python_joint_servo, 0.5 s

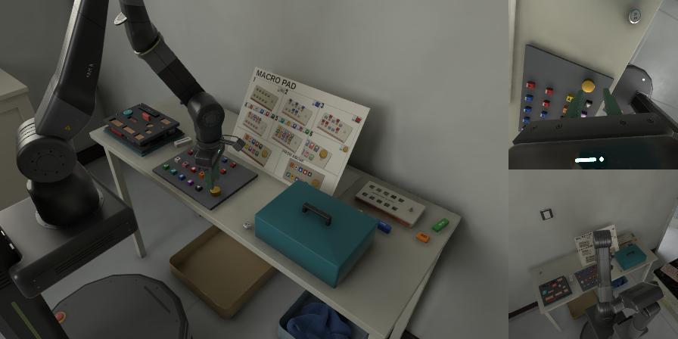R joints 19 39 110 1 31 41, 392 -183 74, 0 1 -100, -88 -47 -1, 36. Torso joints 450. Base. Camera -122 -829 759, 57 54 -62, 68 -73 -1
arm.servo_j([0.336, 0.688, 1.920, 0.022, 0.535, 0.724])
arm.gripper.move(0.036)
torso.move(0.450)
base.move(0.000, 0.000, 0.000)

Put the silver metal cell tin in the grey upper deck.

arm.servo_j([0.599, 0.780, 1.750, -0.004, 0.615, 0.445])
